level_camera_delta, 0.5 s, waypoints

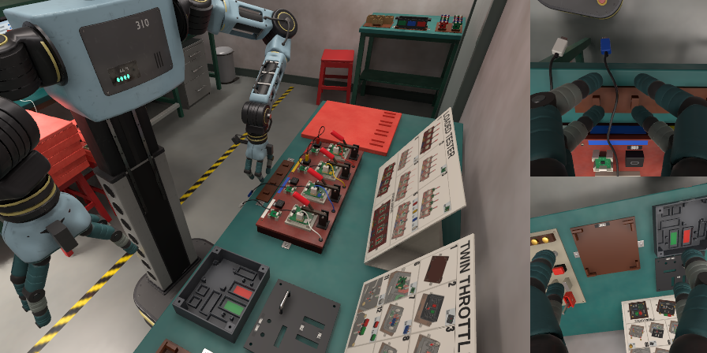R -275 369 250, 0 100 0, 59 0 81, 112, tips 19 -66 131, 19 66 131, -19 66 131, -19 -66 131. L -49 647 800, -1 100 1, 44 -1 90, 28, tips 18 22 131, 19 -22 131, -19 -22 131, -19 21 131. Base. Camera 707, -3 64 77, 100 5 0

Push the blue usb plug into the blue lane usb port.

R501500500500500500500 L484502485502500506500i500500500m500500500r500500500
